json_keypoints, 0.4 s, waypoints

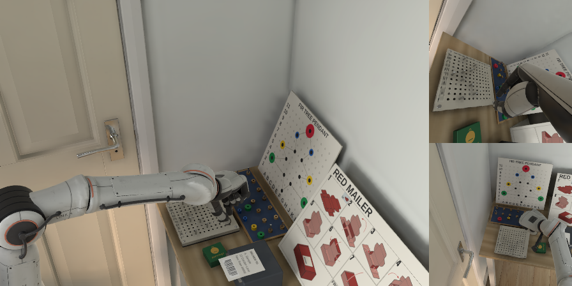R 630 -155 72, 17 -20 -97, 92 39 8, 2, tips 21 50 176, 22 84 178, 9 62 100, -14 58 90, -31 57 82. Base. Camera -246 -789 1169, 63 48 -61, 60 -80 -2
{"arm": {"points": [609.9, -130.7, 188.1, 620.1, -158.8, 71.4, 639.9, -150.3, 73.1], "thumb": [21.1, 49.7, 176.4], "index": [22.3, 83.5, 178.1], "middle": [9.0, 61.6, 99.6], "ring": [-14.3, 58.0, 89.5], "little": [-30.9, 56.9, 81.5]}, "base": [0.0, 0.0, 0.000]}

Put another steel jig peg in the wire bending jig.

{"arm": {"points": [654.4, -216.4, 186.6, 671.6, -240.7, 69.8, 688.9, -227.3, 71.6], "thumb": [21.2, 49.9, 176.4], "index": [22.1, 83.5, 178.0], "middle": [8.8, 61.6, 103.6], "ring": [-14.3, 57.5, 93.4], "little": [-30.4, 56.5, 83.4]}, "base": [-0.1, 0.0, 0.000]}
